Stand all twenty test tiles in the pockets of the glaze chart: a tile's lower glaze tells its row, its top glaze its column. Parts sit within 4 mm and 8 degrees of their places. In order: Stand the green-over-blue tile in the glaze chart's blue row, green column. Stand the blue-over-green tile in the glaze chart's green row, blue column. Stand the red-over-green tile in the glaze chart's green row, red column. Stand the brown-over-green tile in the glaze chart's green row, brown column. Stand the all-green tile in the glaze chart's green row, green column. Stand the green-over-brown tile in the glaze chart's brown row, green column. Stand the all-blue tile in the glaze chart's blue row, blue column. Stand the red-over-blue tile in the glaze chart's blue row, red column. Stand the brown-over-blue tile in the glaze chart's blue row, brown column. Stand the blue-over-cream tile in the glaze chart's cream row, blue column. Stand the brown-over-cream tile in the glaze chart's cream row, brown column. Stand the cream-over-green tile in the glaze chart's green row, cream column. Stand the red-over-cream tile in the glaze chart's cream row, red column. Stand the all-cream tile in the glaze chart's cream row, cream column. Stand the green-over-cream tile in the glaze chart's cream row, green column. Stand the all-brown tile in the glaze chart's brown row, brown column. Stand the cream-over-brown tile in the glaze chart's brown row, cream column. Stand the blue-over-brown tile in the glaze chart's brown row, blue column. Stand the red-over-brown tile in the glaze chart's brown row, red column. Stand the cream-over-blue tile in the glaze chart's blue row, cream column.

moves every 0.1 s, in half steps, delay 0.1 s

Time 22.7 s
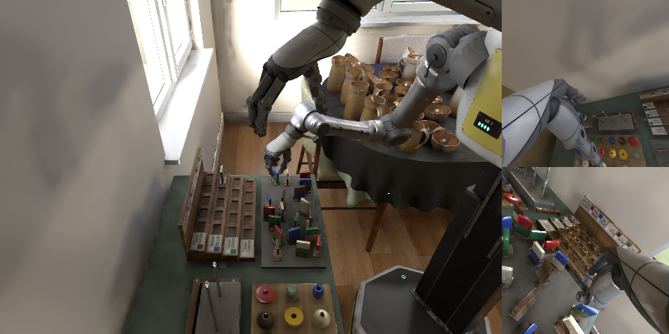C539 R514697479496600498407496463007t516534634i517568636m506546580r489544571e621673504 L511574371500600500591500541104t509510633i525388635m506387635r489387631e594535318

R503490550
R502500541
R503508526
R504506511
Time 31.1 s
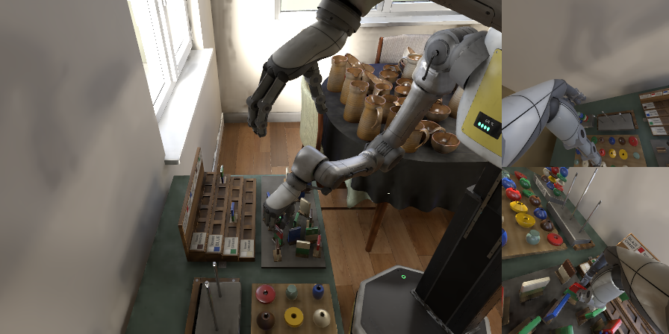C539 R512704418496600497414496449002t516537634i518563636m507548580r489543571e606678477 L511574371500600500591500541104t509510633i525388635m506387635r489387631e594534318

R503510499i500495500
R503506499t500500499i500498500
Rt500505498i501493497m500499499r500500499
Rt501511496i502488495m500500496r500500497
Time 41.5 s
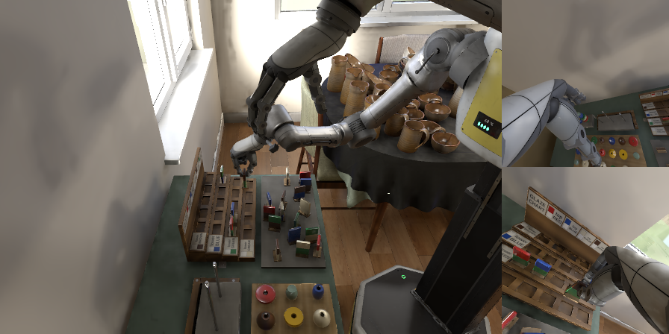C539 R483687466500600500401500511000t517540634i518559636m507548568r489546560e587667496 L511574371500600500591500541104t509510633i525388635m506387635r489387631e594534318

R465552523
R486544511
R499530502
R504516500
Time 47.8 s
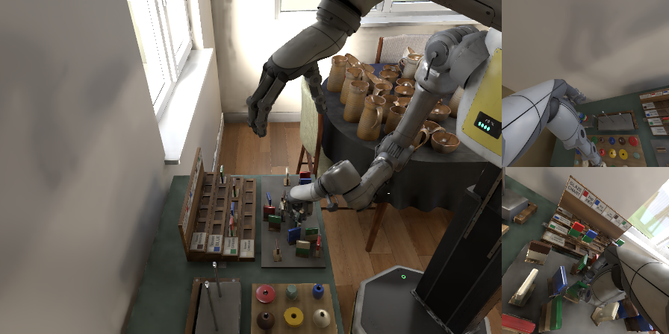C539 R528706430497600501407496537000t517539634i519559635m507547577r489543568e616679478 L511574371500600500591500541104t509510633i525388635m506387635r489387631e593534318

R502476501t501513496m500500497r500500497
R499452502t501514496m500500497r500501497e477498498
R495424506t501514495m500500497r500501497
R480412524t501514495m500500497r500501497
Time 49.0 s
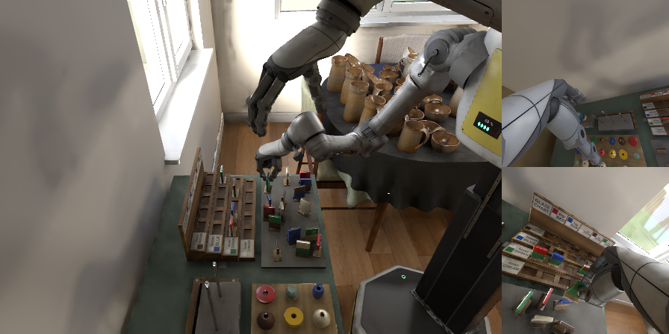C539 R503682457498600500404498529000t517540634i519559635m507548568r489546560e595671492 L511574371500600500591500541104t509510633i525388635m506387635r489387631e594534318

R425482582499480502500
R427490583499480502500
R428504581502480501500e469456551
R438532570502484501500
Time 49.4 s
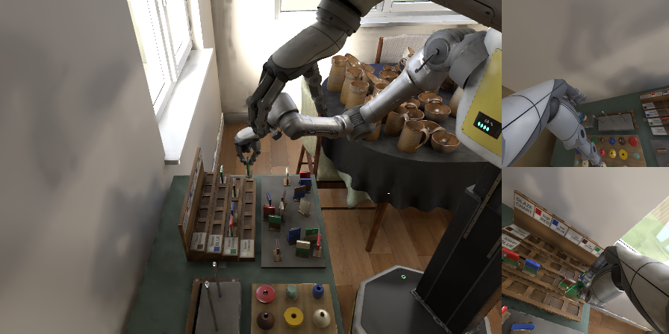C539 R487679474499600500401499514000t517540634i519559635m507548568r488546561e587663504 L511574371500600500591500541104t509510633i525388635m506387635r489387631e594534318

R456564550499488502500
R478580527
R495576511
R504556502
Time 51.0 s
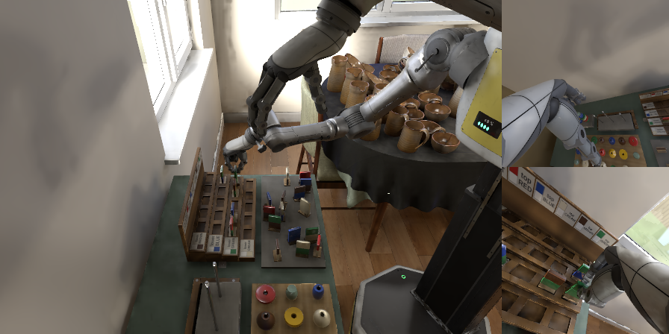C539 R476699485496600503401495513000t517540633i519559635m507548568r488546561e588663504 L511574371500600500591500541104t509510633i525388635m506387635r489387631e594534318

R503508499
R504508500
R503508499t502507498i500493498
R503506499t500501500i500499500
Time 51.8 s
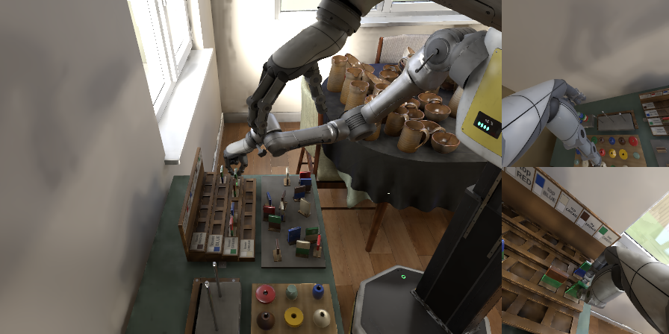C539 R476703485495600504401495514001t516538634i519561636m507548568r488546561e589664503 L511574371500600500591500541104t509510633i525388635m506387635r489387631e594534318

Rt499496500i500504500
hold
R503494499i499505500m500499503r500499503
R503490499m500497505r501498506
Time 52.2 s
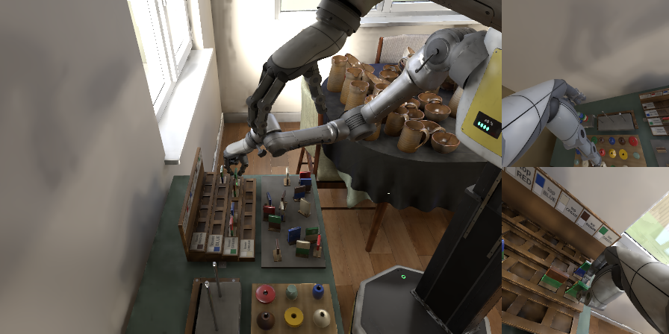C539 R476703485495600503401495514006t516534634i519564635m507548568r488546561e589664503 L511574371500600500591500541104t509510633i525388635m506387635r489387631e594534318

R503484499500494500500t500500501i499502500m500499508r501497507
R504478497501486498500t500498500i499503500m500500505r500499506
R504464497505472498500t499495500i499506500m500500503r500500504
R504452497508456497500t499492500i499509500m500500502r500500503
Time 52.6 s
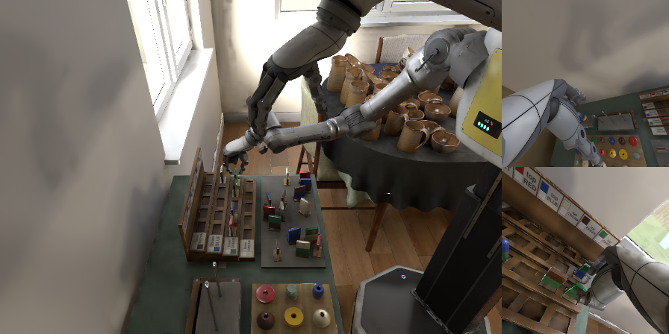C539 R476700485496600504400495507008t516533634i517568635m507547576r489544569e588663505 L511574371500600500591500541104t509510633i525388635m506387635r489387631e594534318

R511452487508446497500t498490500i499511500m500500502
R518462477508440497500t498490500i499511500m500500502
R525474467510436498500m500500502
R528484460509436500500m500501502
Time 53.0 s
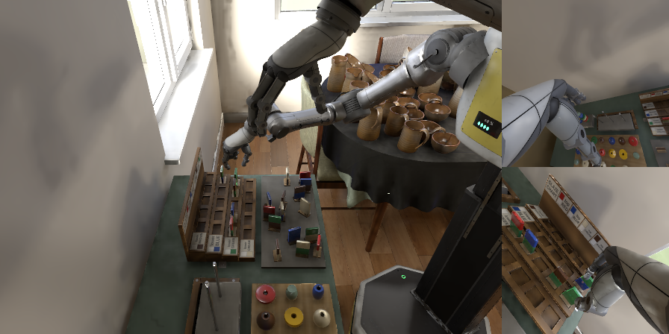C539 R479691481494599510408498462028t514520634i516582635m507546578r489543571e585652519 L511574371500600500591500541104t509510633i525388635m506387635r489387631e594534318

R533494454509436500500
R534498452508436502500t500499500
R535500450508436502500
R535502450507438503500
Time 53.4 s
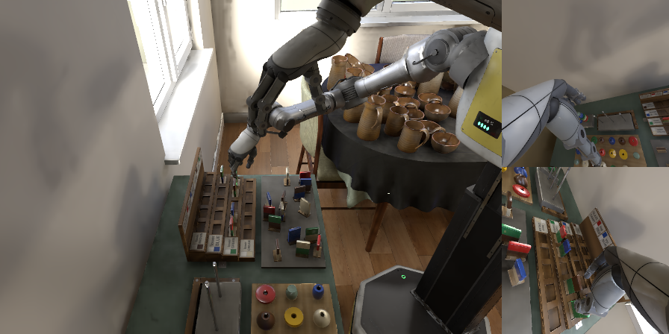C539 R484690473488598513430501429030t513519634i516583635m507547580r489543571e584646525 L511574371500600500591500541104t509510633i525388635m506387635r489387631e594534318

R535502450506438505500
R536502453508436506500
R536502453507436508500
R536502453505436507500
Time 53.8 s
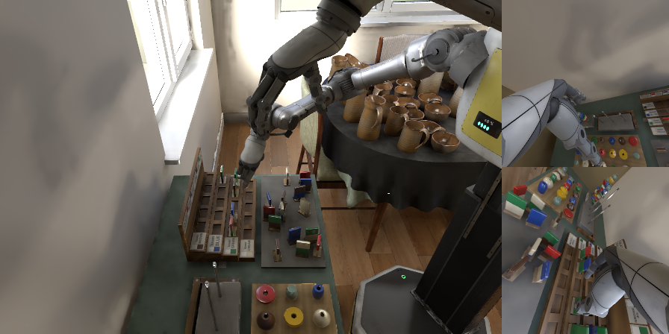C539 R491691463478597512468505405030t513519634i516583635m507547580r489543571e581639529 L511574371500600500591500541104t509510633i525388635m506387635r489387631e594534318

R536502453503436508500
R536502453503436508500
R534502452502436510500
R534500452502436510500
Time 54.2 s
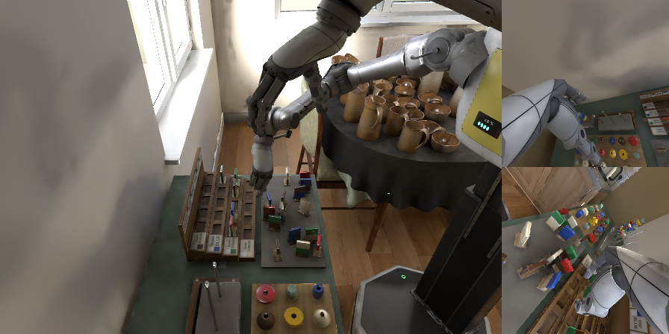C539 R497692453468595503514507401030t513519634i516583635m507547580r489543571e576633530 L511574371500600500591500541104t509510633i525388635m506387635r489387631e594534318

R533502454500436509500e471500477
R535502455500436509500e471504473
R533502454497436510500
R532502456497438510500
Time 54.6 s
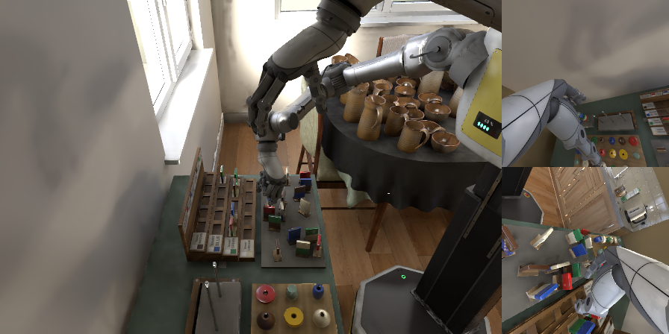C539 R504693443463592487556511418030t513519634i516583635m507547580r489543571e570632527 L511574371500600500591500541104t509510633i525388635m506387635r489387631e594534318

R528506460496438509500
R525510466496438509500
R519512474494440508500
R514514480495444506500
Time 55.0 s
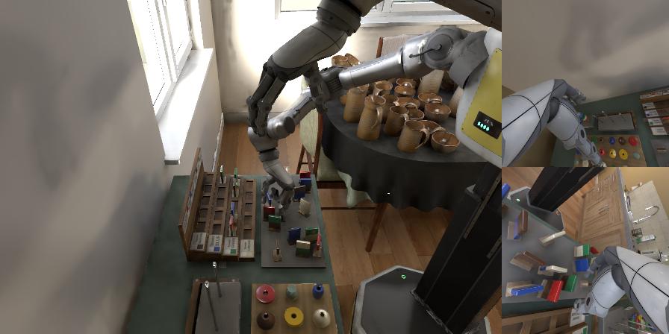C539 R509695434467589468586514450030t513519634i516583635m507547580r489543571e565633521 L511574371500600500591500541104t509510633i525388635m506387635r489387631e594534318

R508512488496458505500
R504508495496472503500
R503504499499486502500
hold
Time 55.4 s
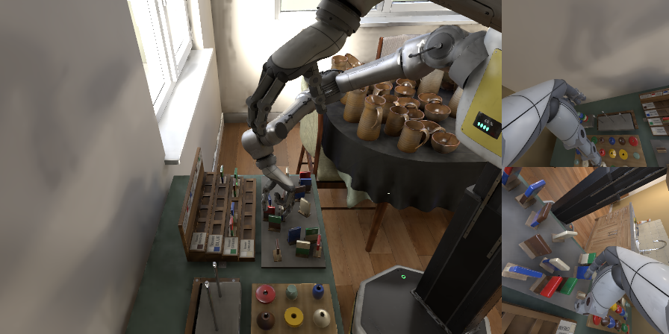C539 R510697432475586456596515475030t513519634i516583635m507547580r489543571e561634515 L511574371500600500591500541104t509510633i525388635m506387635r489387631e594534318

hold
hold
R504508502
R505520504t500502500i500499500
R505528504t501505500i500495500
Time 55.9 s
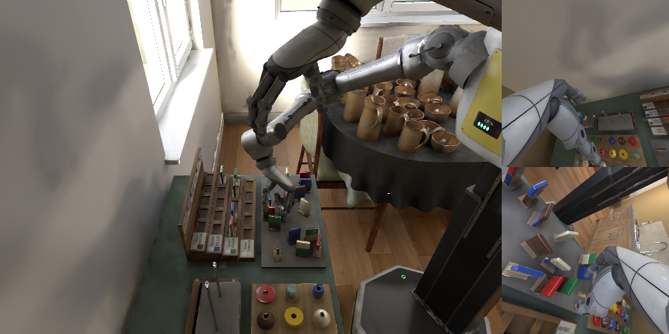C539 R510698432475587457596516475030t513519634i516583635m507547580r489543571e560634515 L511574371500600500591500541104t509510633i525388635m506387635r489387631e594534318

R504530502502502501500
R503524499t500504500i500495500
R503518499t500503500i500496500
R503510499t500499500i501500500
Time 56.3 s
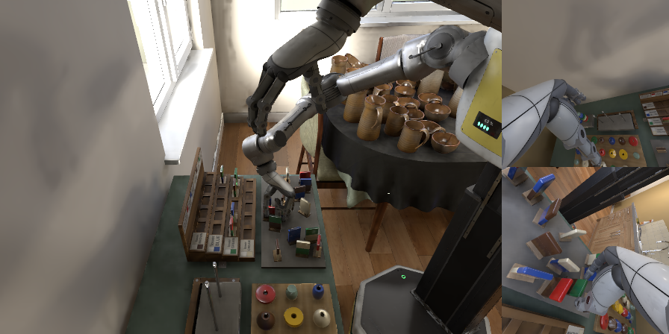C539 R511705433474587458595516475024t514523634i516579635m507547580r489543571e562637514 L511574371500600500591500541104t509510633i525388635m506387635r489387631e594534318

R503506499t500506499i501494499m500500499r500500499
Rt501513497i502487497m500500496r500500497
Rt502519496i502482496
Rt501518496m500500497r500500497
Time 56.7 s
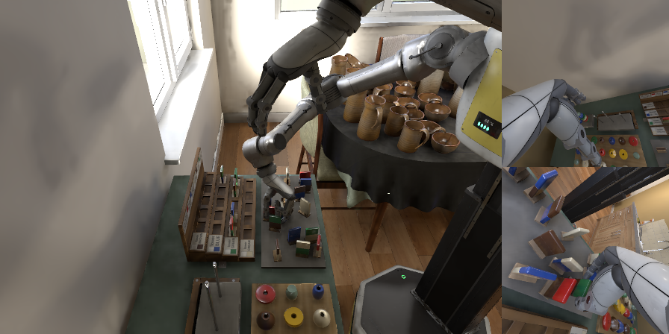C539 R511706433474587458595516475022t514524634i517577635m507547578r489543570e562637513 L511574371500600500591500541104t509510633i525388635m506387635r489387631e594534318

Rt501518496i502483496m500500497r500500497
R503496499t501518496m500500497r500500497
R503486499499502502500t501518496m500500497r500500497
R503472499499506502500t501518496m500500497r500501497
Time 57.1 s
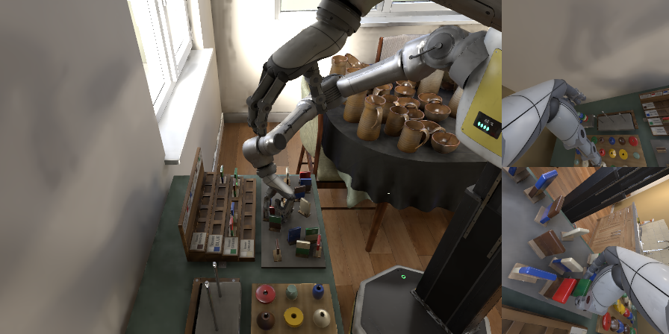C539 R511706433474587458595516475021t514525634i517576635m507547574r489543566e562637513 L511574371500600500591500541104t509510633i525388635m506387635r489387631e594534318

R502444501500512500500t502518496m500500497r500501497
R498420504500518500500t502518496m500500497
R485412517500528500500t502518496m500501497r500501498
R468418534500536500500t502517496
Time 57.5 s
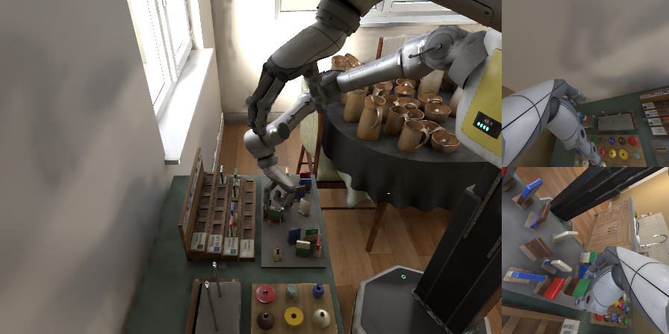C539 R510696433470587460593516467021t514525634i517576635m507548570r489544562e562633518 L511574371500600500591500541104t509510633i525388635m506387635r489387631e594534318

R449436551500540500500t502517496r500501499
R436454560500542500500t502517496r500502499
R429472566498544499500t502518496
R428482567500544500500t502518496
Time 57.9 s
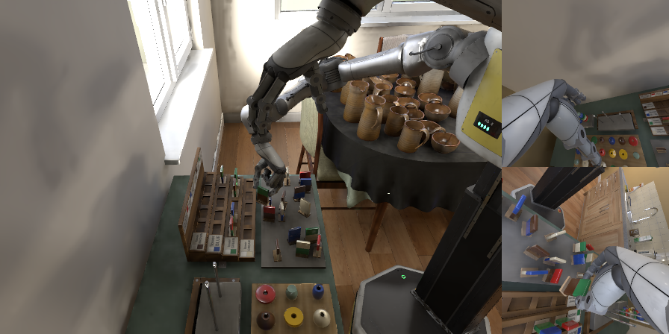C539 R499682443461587470580516442021t514525634i517576635m507549568r489546561e564626525 L511574371500600500591500541104t509510633i525388635m506387635r489387631e594534318

R427484569500542500500t502517496
R428484567499542502500t502517496
R427484569501542503500t502518496
R427484569502542501500t502518496
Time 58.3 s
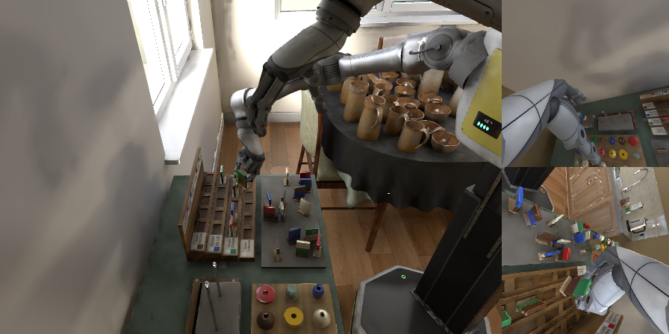C539 R483679458454587483558515420021t514525634i517576635m507549568r489547560e564623528 L511574371500600500591500541104t509510633i525388635m506387635r489387631e594534317

R425482568502542501500t502518496
R426486566502544501500t502517496
R426496566501544503500t502517496
R431512565501544503500t502517496
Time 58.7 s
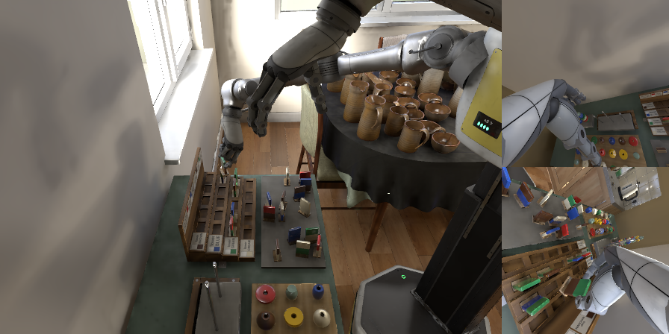C539 R466677474452587498531515406021t514525634i517576635m507549568r489547560e562620527 L511574371500600500591500541104t509510633i525388635m506387635r489387631e594534317

R444536551501542503500t502518496
R460558536502536501500t502518496
R481562517502524501500t502517496
R494550504501514503500t502517496
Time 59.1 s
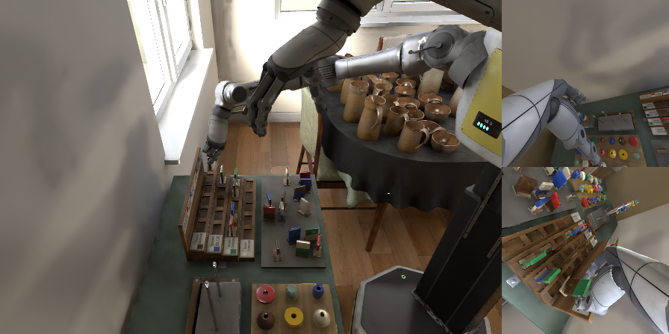C539 R454684486453588512503515401021t514525634i517577635m507549568r489547560e559624521 L511574371500600500591500541104t509510633i525388635m506387635r489387631e594534317

R504534497503506504500t502517496
R506520496
R504506497502502501500
hold
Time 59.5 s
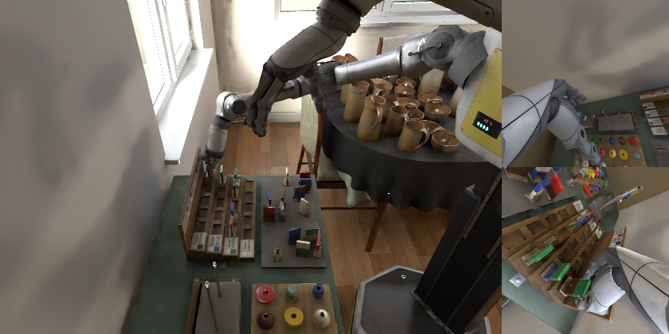C539 R453692487453587516496516401021t514525634i517576635m507549568r489547560e559628519 L511574371500600500591500541104t509510633i525388635m506387635r489387631e594534317

hold
hold
hold
hold
R505496498
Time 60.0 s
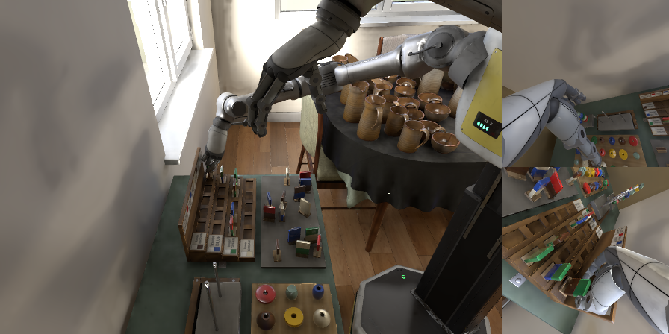C539 R453693487454587516495516401021t514525634i517576635m507549568r489547560e559628518 L511574371500600500591500541104t509510633i525388635m506387635r489387631e594534317

hold
hold
hold
R504496497499500502500
R504498497497498501500
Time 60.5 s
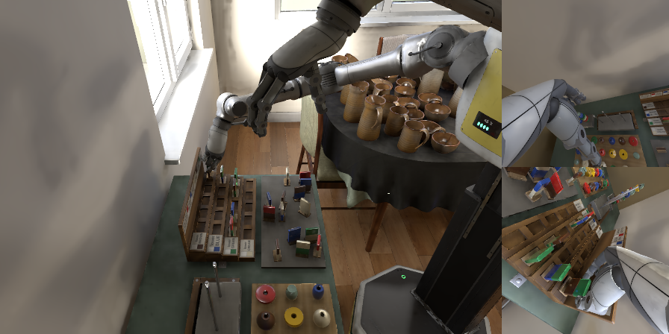C539 R453693486454587516495516401021t514525634i517576635m507549568r489547560e559628519 L511574371500600500591500541104t509510633i525388635m506387635r489387631e594534317

R504500497497498501500
R502498496497498501500
R502500496497500501500
R504504497
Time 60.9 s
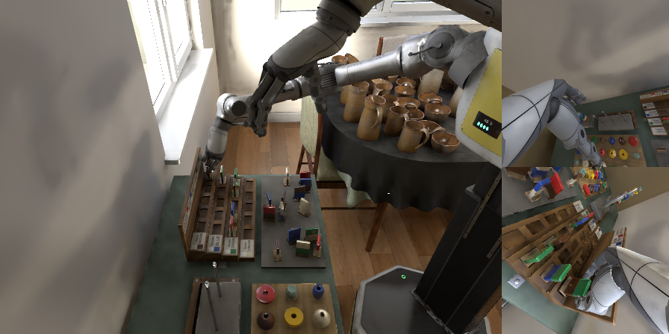C539 R452693486453587514496514401021t514525634i517576635m507549568r489547560e559628518 L511574371500600500591500541104t509510633i525388635m506387635r489387631e594534317

R505506498
R504506500
R503506499t501509498i500491498
R503506499t500501500i500499500
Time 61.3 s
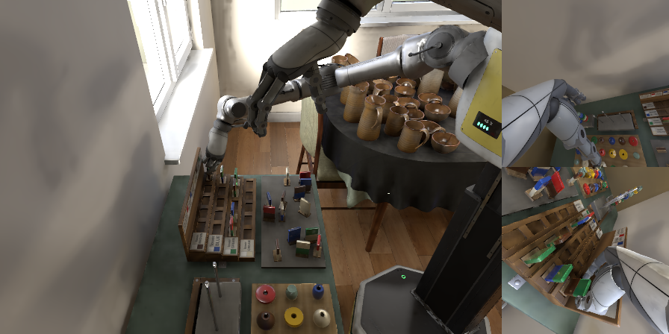C539 R453695486453587514496513401021t514525634i517577635m507549568r489547560e559629518 L511574371500600500591500541104t509510633i525388635m506387635r489387631e594534317

R503504499t500499500i500501500
hold
Rt500499500i500501500
hold
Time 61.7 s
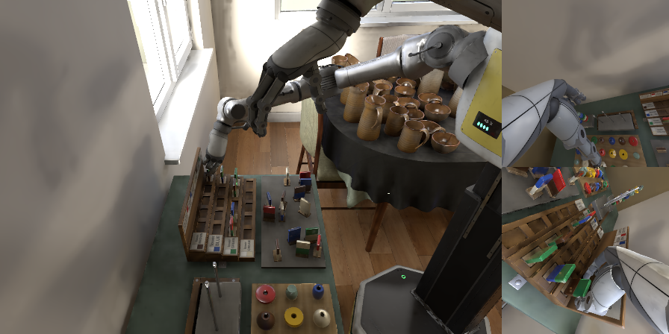C539 R452697486453587514496513401024t514523634i516579635m507549568r489547560e559630517 L511574371500600500591500541104t509510633i525388635m506387635r489387631e594534317

Rt500499500i501501500
hold
R503492499
R504484497t500499500i499500500m500499504r500498504
R505474498m500499506r500499505e493484505
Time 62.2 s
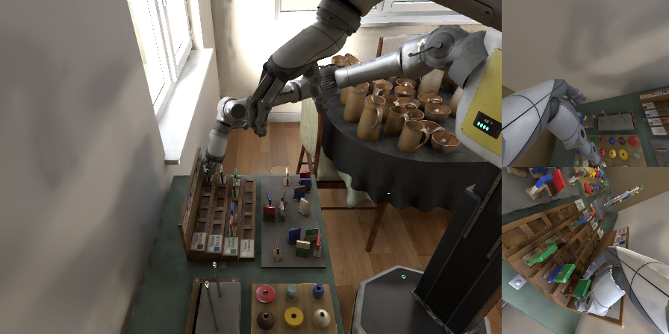C539 R453696486453587514496513401026t514522634i517580635m507549568r489547560e559630517 L511574371500600500591500541104t509510633i525388635m506387635r489387631e594534317

R516470490t500499500i499501500m500500506r500499506
R533470474t500499500m500500506r500499505
R554482453t501504500i500497500m500499507r500498506
R571494436t501507500i500493500
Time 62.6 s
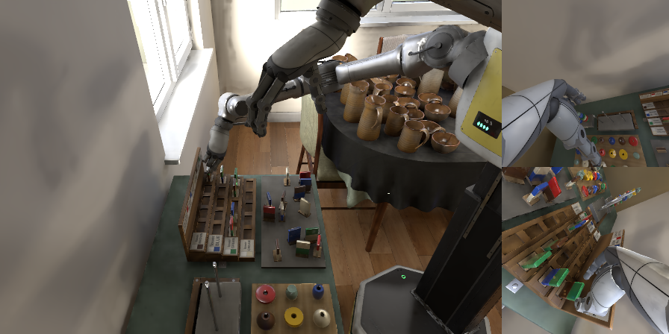C539 R455691483453587514496514401026t514521634i516580635m507548575r489545567e561627521 L511574371500600500591500541104t509510633i525388635m506387635r489387631e594534317

R579504427498498499500t502510500i500490500
R580508425497496496500t500503500i500495500
R580508425495494491500t500505499i500495499m500501499
R579506427494490486500t500499500i500499500m499501500
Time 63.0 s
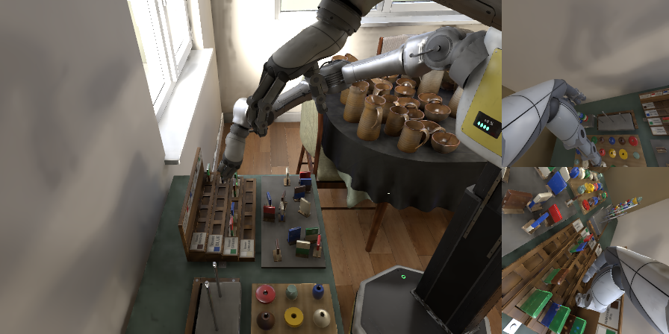C539 R471692469454588513497513401013t515530634i516572635m507546580r489544571e569630527 L511574371500600500591500541104t509510633i525388635m506387635r489387631e594534317

R579506427493486481500t500503500i500497500
R579506427493486479500i500497501
R578506426493484477500t499500500i500499500
R578506426494484475500t501507498i501492498m500500499r500500499
